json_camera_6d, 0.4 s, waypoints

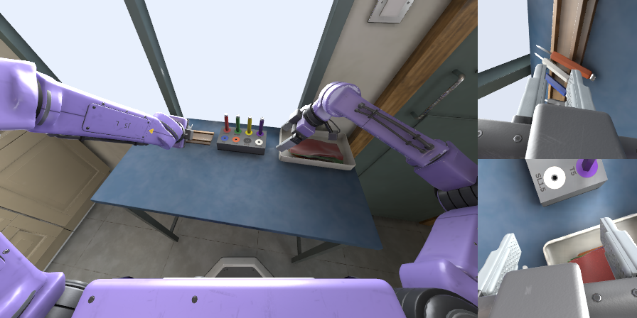R 163 -80 580, -44 35 83, 32 -80 51, 93. L -201 -101 606, -4 -15 99, -21 97 14, 26. Base. Head 0 52. Camera 517, 0 -62 -79
{"right": {"position": [0.163, -0.080, 0.580], "rotation": [-0.841, -0.486, -0.237, 0.318, -0.800, 0.509], "gripper": 0.093}, "left": {"position": [-0.201, -0.101, 0.606], "rotation": [0.978, 0.196, 0.074, -0.205, 0.968, 0.141], "gripper": 0.026}, "base": [0.000, 0.000, 0.000], "head": [0.000, 0.908]}

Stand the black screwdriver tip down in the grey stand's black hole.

{"right": {"position": [0.163, -0.080, 0.580], "rotation": [-0.842, -0.486, -0.237, 0.318, -0.800, 0.509], "gripper": 0.093}, "left": {"position": [-0.259, -0.100, 0.625], "rotation": [0.757, 0.625, 0.188, -0.650, 0.749, 0.129], "gripper": 0.026}, "base": [0.000, 0.000, 0.000], "head": [-0.003, 0.910]}
